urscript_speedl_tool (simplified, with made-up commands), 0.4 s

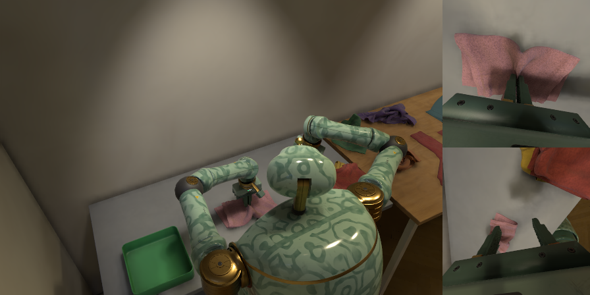R 268 941 990, -13 99 11, 84 17 -52, 66. L 47 1110 950, 0 100 1, -93 0 -37, 4. Base. Camera 1152, -4 64 77, 100 6 0

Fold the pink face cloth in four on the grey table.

right: speedl(in_tool([0.000, 0.000, 0.000, 0.00, 0.00, 0.00]), a=5)
right: rq_move(103)
left: speedl(in_tool([0.002, 0.000, 0.047, 0.00, 0.01, 0.00]), a=5)
left: rq_move(249)
set_base([0.000, 0.000, 0.000])
